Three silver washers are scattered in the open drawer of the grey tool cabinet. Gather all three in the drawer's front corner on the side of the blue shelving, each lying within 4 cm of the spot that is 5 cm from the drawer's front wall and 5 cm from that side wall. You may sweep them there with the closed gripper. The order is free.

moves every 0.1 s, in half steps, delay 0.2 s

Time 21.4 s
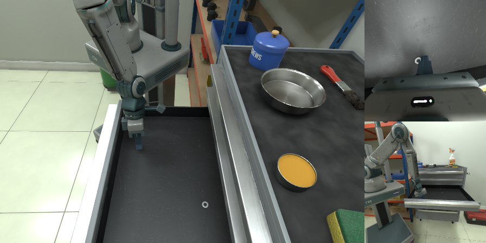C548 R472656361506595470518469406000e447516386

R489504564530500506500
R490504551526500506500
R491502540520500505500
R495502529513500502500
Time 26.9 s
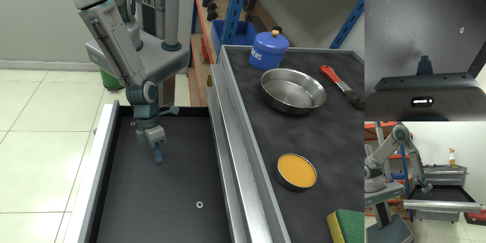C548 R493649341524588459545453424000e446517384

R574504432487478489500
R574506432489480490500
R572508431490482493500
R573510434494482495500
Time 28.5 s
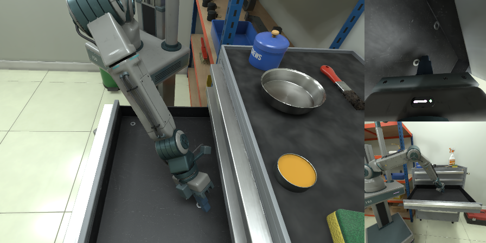C548 R529656306547578459558437448000e459545371

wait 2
R499502502
R493502505504500504500
R485502513509502509500
R480502517508506511500
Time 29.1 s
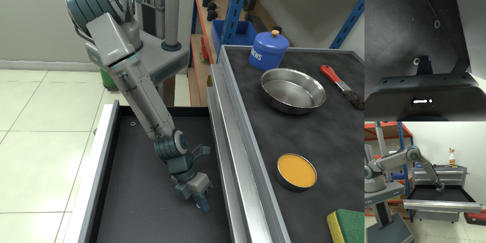C548 R528656306547578458558437449000e458545371

R477502520505514507500
R476502522503522504500
R474502525502526501500
R472502529504522502500
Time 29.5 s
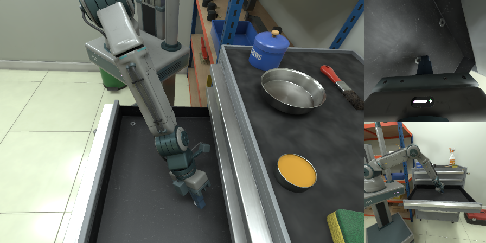C548 R525656309540582460559443442000e464539374

R472502533506516505500
R472502538513508511500
R470504543520502514500
R463504551522500518500
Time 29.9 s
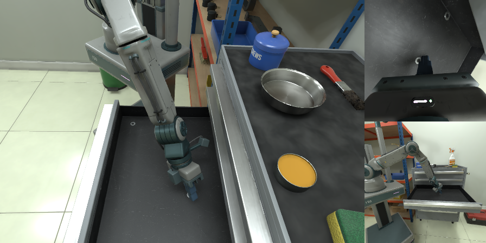C548 R519656315532584457550446432000e467534377

R458502557522500518500
R452502565516500512500
R447502567510500507500
R447502567
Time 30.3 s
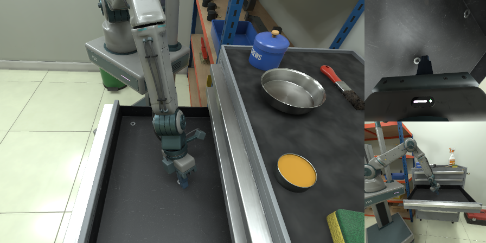C548 R512656326522593470555463425000e478527385

R450502569
R447502570
R447502570
R448504568
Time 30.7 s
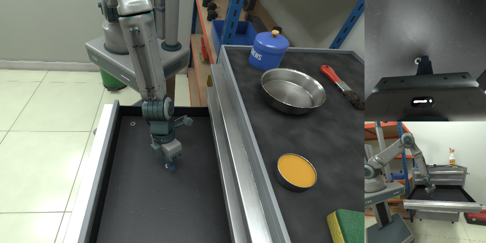C548 R501656341519594473556467424000e469521385

R448502568
R447502570
R449502566
R448502568
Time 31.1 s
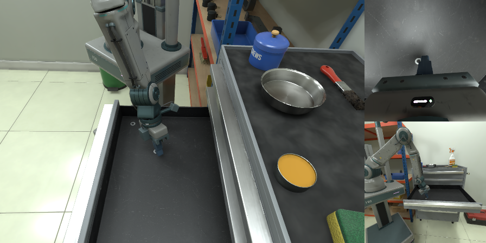C548 R490656356519594473556467424000e454518385

R449502566502500501500
R456502561506500505500
R461504552512500508500
R470502543512500508500
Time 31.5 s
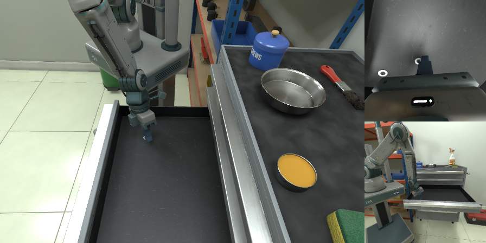C548 R479656370519594474556467424000e441517385

R471502535510500507500
R480502526
R488502516
R493502510
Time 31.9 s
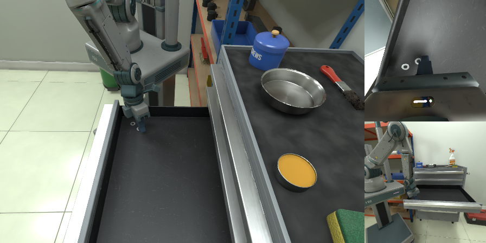C548 R472656380515597480557475422000e441515386

hold
hold
R507490490492486498500
R518480478483472498500
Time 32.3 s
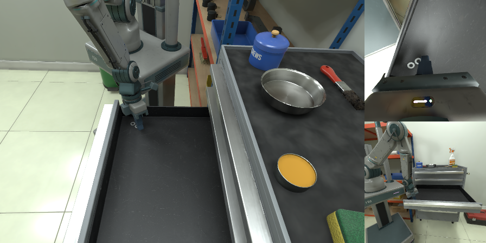C548 R471656382514597481557476422000e439515387

R533474456477460497500
R548474439475448497500
R557476426470440497500
R565482418466436497500
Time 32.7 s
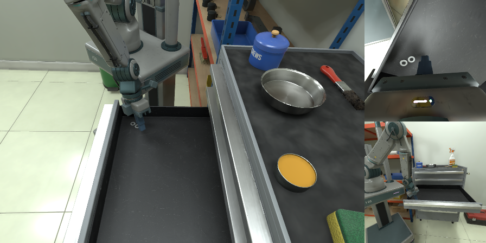C548 R474653377520595474570468436000e439513388

R570488417470434498500
R569492416476432499500
R570494417476430499500
R570498417477430497500
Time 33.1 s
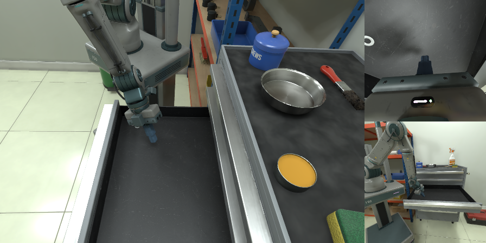C548 R488649360536587467589457483000e438515386

R576500419476432495500
R576500419476434495500
R578502423477436493500
R580504424478438491500
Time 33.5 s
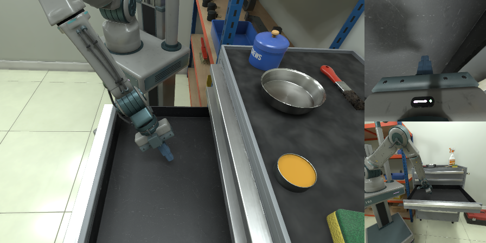C548 R503649342553581475583458537000e430527380

R584506425479440488500
R587506432483444485500
R592510441487450482500
R594512451492454480500
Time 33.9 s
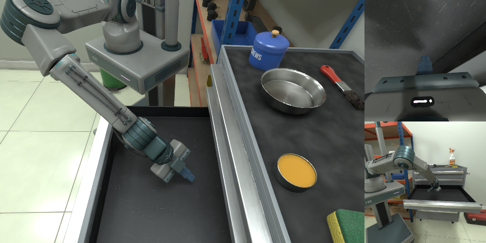C548 R521649325566575490553463576000e420558371

R587512469501462480500
R577510485509468482500
R563506494509472482500
R549504500505476485500
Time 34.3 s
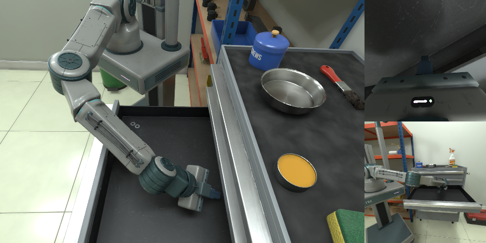C548 R540651315575565511519463591000e436588368

R529502501501484489500
R511502501498492495500
hold
hold
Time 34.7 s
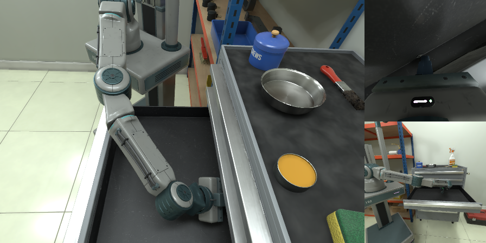C548 R551652314579555528497458591000e460597370

R501500498
hold
hold
R501500498
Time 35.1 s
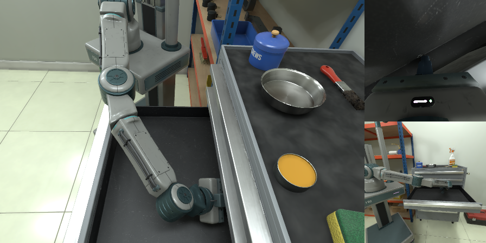C548 R551653314579555528496458591000e461597370

R503500495
R504500491
R507498495
R509498500
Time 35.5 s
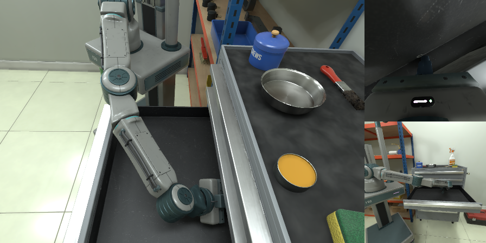C548 R551653313579555528496458591000e463597371

R508498502
R506500501
R500500500
hold
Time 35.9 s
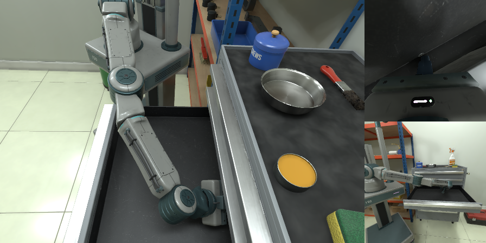C548 R552653313579555528496458591000e467597371

hold
hold
hold
hold
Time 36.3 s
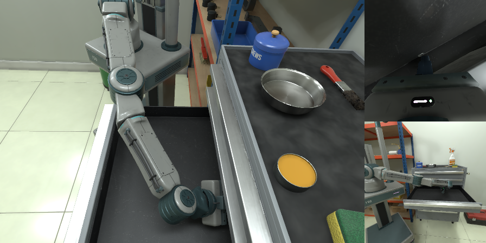C548 R552653313579555528496458591000e467598371

hold
R500502500
R500506500
R499506502
R498506499
R498506499
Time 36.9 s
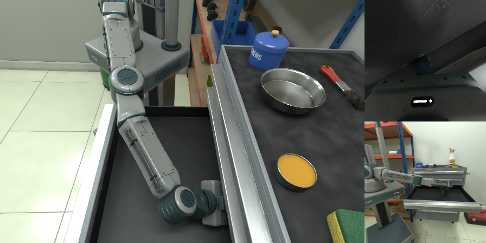C548 R552653313579555528496458591000e468598372

R500508500
R500500500
hold
hold
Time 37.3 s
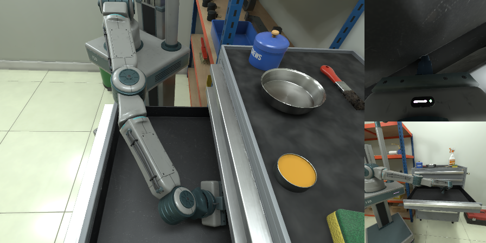C548 R552654313579554528496458591000e469598372

hold
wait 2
R496500500
R487500500
R475500501
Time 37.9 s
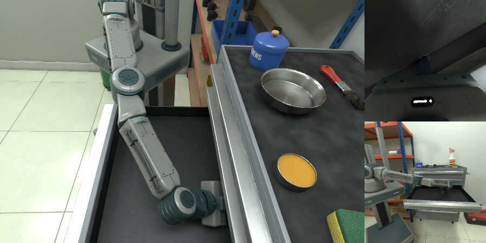C548 R552654313579555528496458591000e468598372

R465502503
R452502503
R441502506502500501500
R433502509
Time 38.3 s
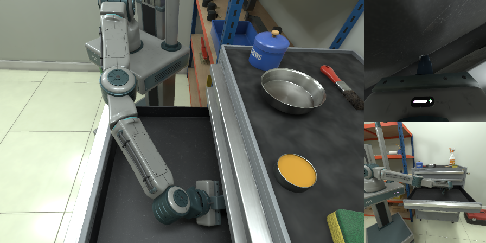C548 R548654313579555528496458591000e460598370

R430502515
R429502516
R429504516
R431502517
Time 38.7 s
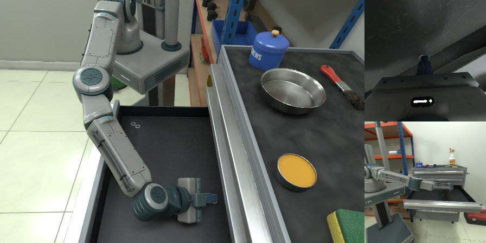C548 R534654315579554528497458591000e442597369

R433502518e428504514
R443502516
R453502514
R466502510
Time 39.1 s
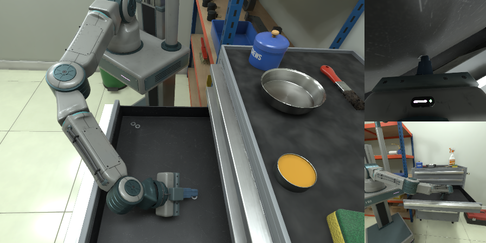C548 R520654319579554528497458591000e425596371

R477502506
R489496504
R496490503
R502490501
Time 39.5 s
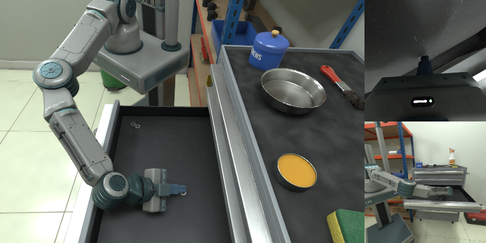C548 R512654321579554528497458591000e418596373

hold
hold
hold
R498496499505514507500
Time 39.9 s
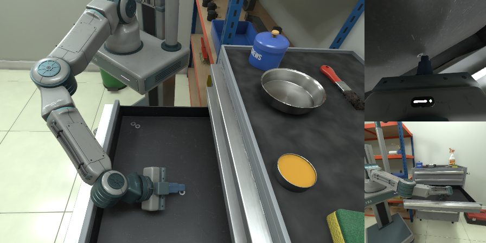C548 R512652321579555529497458591000e417595373

R499494497510530516500
R500490496510546521500
R502488496509554522500
R500484496513560520500
